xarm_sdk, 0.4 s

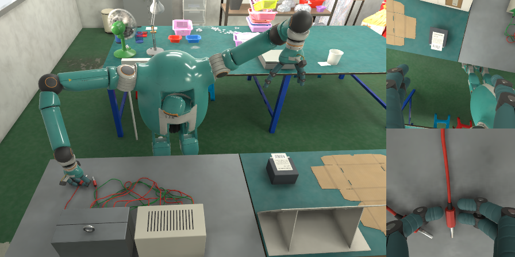R 321 -513 1, -8 4 -100, -46 -89 0, 19, tips 0 -19 129, 12 17 130, -12 17 131. L 398 382 522, 0 0 -100, 0 -100 0, 126, tips 0 75 145, 12 -74 147, -12 -74 147. Base. Camera 1204 -163 1052, -74 17 -65, 21 98 2
right.set_servo_cartesian([320.9, -513.0, 1.0, -179.8, 5.1, -27.6])
right.set_gripper_position(128)
right.move_thumb(0.0, -18.8, 129.3)
right.move_index(11.5, 17.5, 130.4)
right.move_middle(-11.5, 17.2, 130.7)
left.set_servo_cartesian([397.5, 382.2, 521.7, 180.0, -0.1, 0.0])
left.set_gripper_position(850)
left.move_thumb(0.0, 75.1, 145.4)
left.move_index(11.5, -74.1, 146.5)
left.move_middle(-11.5, -74.1, 146.5)
base.move(0.0, 0.0, 0.0)

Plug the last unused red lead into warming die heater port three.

right.set_servo_cartesian([321.3, -512.3, -2.2, -179.7, 4.9, -27.6])
right.set_gripper_position(117)
right.move_thumb(0.0, -16.7, 129.2)
right.move_index(11.5, 15.2, 130.4)
right.move_middle(-11.5, 14.6, 130.7)
left.set_servo_cartesian([397.5, 382.4, 521.7, 180.0, -0.1, 0.0])
